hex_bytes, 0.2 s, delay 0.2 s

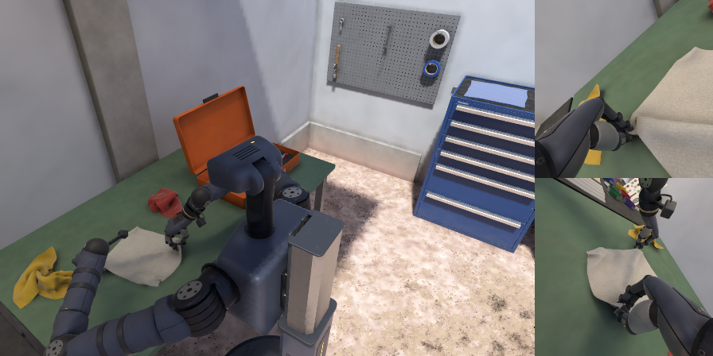R -322 973 930, 0 100 0, -95 0 -31, 0, tips 16 41 122, 24 55 124, 6 53 124, -10 43 56, -22 42 51. L -590 985 825, -4 100 4, 80 5 -60, 0, tips 15 -40 125, 25 -50 126, 7 -47 126, -10 -43 56, -22 -42 51. Base. Camera 1803, 0 58 82, 100 -1 0

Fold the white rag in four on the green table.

800800800800800800FFC8008008008008008008008008008008008008008008007FD7E37A5800800800FF9800800800800800800800800800800800800800800800800800800
